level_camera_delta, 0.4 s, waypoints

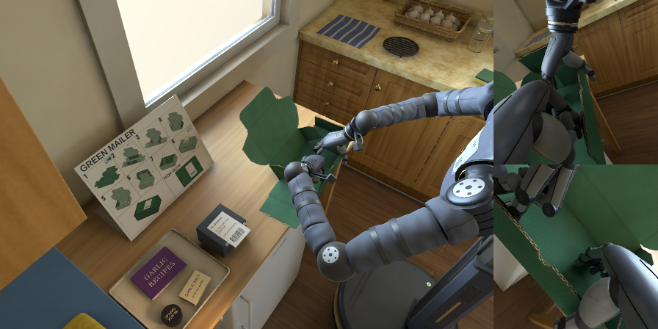R 321 1044 922, 11 99 -3, -96 11 26, 86, tips 15 -4 124, 21 97 125, 4 97 125, -13 98 122, -27 95 107. L 263 1012 812, 31 94 12, -38 24 -89, 0, tips 21 -44 80, 18 -45 124, 6 -44 74, -10 -40 66, -23 -39 59. Base. Camera 1957, 0 76 65, 100 0 0

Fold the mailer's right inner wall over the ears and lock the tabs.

R501508502499500497502t500502501i500500500m498506501r500500500l499503499 L473502500506490505500t500500500i499494501m500500500r500500500l500500501 B500500500
